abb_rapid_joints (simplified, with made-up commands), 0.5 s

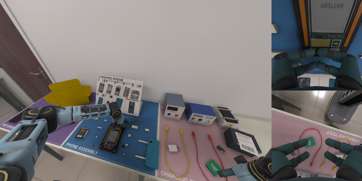R joints 70 99 -87 139 -101 76 112, 298 -340 130, 0 1 -100, -32 95 0, 35, tips 19 -26 110, 19 26 110, -19 26 111, -19 -26 110. L joints 65 51 -92 96 64 -65 -37, 490 234 12, 16 0 -99, -2 100 -1, 3, tips 19 8 107, 19 -11 107, -19 -6 108, -19 6 108. Torso joints 781. Base. Camera 134 20 645, 77 20 -60, 25 -97 0
T_ROB_R: MoveAbsJ [69.8,99.0,-86.7,138.6,-100.6,76.5,112.3], v10, fine, tool0;
T_ROB_R: g_MoveTo 35.4;
T_ROB_R: Set_thumb [18.6,-25.8,110.1];
T_ROB_R: Set_index [18.6,25.8,110.3];
T_ROB_R: Set_middle [-18.6,25.9,110.6];
T_ROB_R: Set_ring [-18.6,-25.8,110.3];
T_ROB_L: MoveAbsJ [65.2,50.9,-92.0,96.0,64.0,-64.8,-37.3], v10, fine, tool0;
T_ROB_L: g_MoveTo 2.7;
T_ROB_L: Set_thumb [18.5,8.3,106.6];
T_ROB_L: Set_index [18.6,-10.6,106.6];
T_ROB_L: Set_middle [-18.6,-6.4,108.1];
T_ROB_L: Set_ring [-18.6,6.2,108.2];
Set_torso [780.9];
Set_base [0.0,0.0,0.0];

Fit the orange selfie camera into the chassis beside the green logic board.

T_ROB_R: MoveAbsJ [69.9,99.1,-86.6,138.7,-100.4,76.6,112.3], v10, fine, tool0;
T_ROB_R: g_MoveTo 35.3;
T_ROB_R: Set_thumb [18.6,-26.1,110.1];
T_ROB_R: Set_index [18.6,25.1,110.8];
T_ROB_R: Set_middle [-18.6,25.7,110.5];
T_ROB_R: Set_ring [-18.6,-25.1,110.8];
T_ROB_L: MoveAbsJ [65.1,51.5,-92.0,97.4,62.6,-64.6,-36.1], v20, fine, tool0;
T_ROB_L: g_MoveTo 0.5;
T_ROB_L: Set_thumb [18.6,5.3,107.6];
T_ROB_L: Set_index [18.6,-4.2,105.5];
T_ROB_L: Set_middle [-18.6,-3.8,106.5];
T_ROB_L: Set_ring [-18.6,3.5,106.6];
Set_base [-0.2,0.0,0.0];
